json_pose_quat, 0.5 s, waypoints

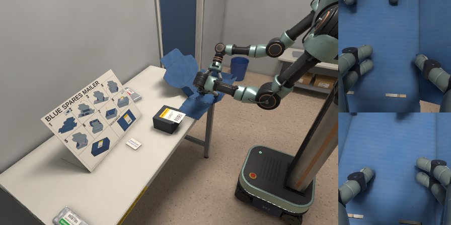R 565 -13 22, -1 67 -74, 99 12 10, 60, tips 0 -39 145, 12 37 147, -12 38 146. L 522 109 32, 3 -64 -77, -100 2 -5, 58, tips 0 37 145, 12 -38 147, -12 -38 146. Base. Camera 176 1077 750, 43 -64 -64, -86 -51 -6
{"right": {"position": [0.565, -0.013, 0.022], "rotation": [0.237, -0.605, -0.712, -0.269], "gripper": 0.060, "thumb": [0.000, -0.039, 0.145], "index": [0.012, 0.037, 0.147], "middle": [-0.012, 0.038, 0.146]}, "left": {"position": [0.522, 0.109, 0.032], "rotation": [0.227, 0.653, -0.676, 0.256], "gripper": 0.058, "thumb": [0.000, 0.037, 0.145], "index": [0.012, -0.038, 0.147], "middle": [-0.012, -0.038, 0.146]}, "base": [0.000, 0.000, 0.000]}

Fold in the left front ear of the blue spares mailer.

{"right": {"position": [0.565, -0.014, 0.013], "rotation": [0.229, -0.603, -0.714, -0.272], "thumb": [0.000, -0.039, 0.146], "middle": [-0.012, 0.038, 0.147]}, "left": {"position": [0.552, 0.134, 0.082], "rotation": [0.209, 0.658, -0.683, 0.238], "gripper": 0.062, "thumb": [0.000, 0.040, 0.146]}}
